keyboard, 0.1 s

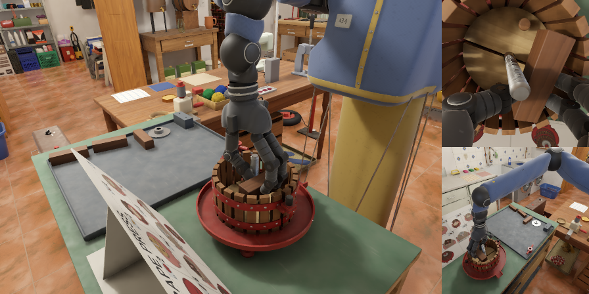R 47 376 527, 6 99 -12, 76 -12 -63, 32, tips 0 0 170, 15 58 178, -15 50 178. Base. Camera 520, -2 49 87, 100 4 0

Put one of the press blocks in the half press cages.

> d1 f11 w1 x15
